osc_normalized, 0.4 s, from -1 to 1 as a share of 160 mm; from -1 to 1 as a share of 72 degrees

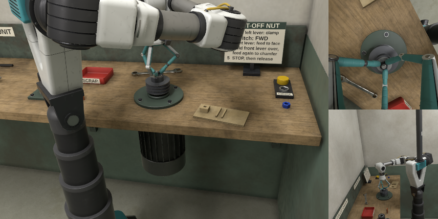R 401 128 78, 0 0 -100, -90 43 0, 18, tips 0 -14 166, 16 4 167, -10 12 167. Base. Camera -168 -813 598, 46 73 -51, 83 -56 -6

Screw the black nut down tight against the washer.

[-0.003, 0.003, 0.003, 0.000, 0.000, 0.000, 0.60, 0.000, -0.067, 0.006, 0.045, 0.047, 0.006, -0.056, 0.014, 0.004, 0.000, 0.000, 0.000]
